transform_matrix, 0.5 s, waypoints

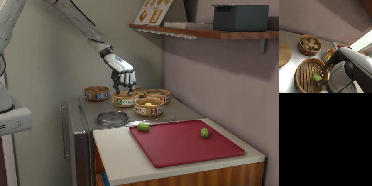R 660 -30 79, 0 1 -100, 49 -87 -1, 26, tips 21 34 176, 21 99 178, 9 63 103, -14 57 94, -31 57 83. Base. Camera -117 -1175 440, 59 77 -26, 79 -61 0
matrix: 0.873 0.487 0.000 0.660 0.487 -0.873 0.006 -0.030 0.003 -0.005 -1.000 0.079; gripper: 0.026; thumb: 0.021 0.034 0.176; index: 0.021 0.099 0.178; middle: 0.009 0.063 0.103; ring: -0.014 0.057 0.094; little: -0.031 0.057 0.083
base: 0.000 0.000 0.000

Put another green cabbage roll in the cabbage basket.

matrix: 0.832 0.548 0.085 0.668 0.543 -0.836 0.075 -0.211 0.112 -0.016 -0.994 0.092; gripper: 0.025; middle: 0.009 0.062 0.105; little: -0.030 0.055 0.084
